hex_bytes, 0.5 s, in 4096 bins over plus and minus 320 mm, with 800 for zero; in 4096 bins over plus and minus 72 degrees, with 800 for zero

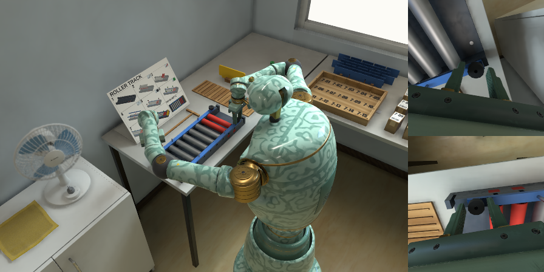R 118 1127 1315, 0 100 0, -55 0 -84, 41. L -290 1125 1092, 0 100 0, -97 0 -26, 41. Base. Camera 1998, -3 69 73, 100 5 0

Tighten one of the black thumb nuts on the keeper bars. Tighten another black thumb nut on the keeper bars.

7FE802808806804998F148037FF80380480199EF34800800800
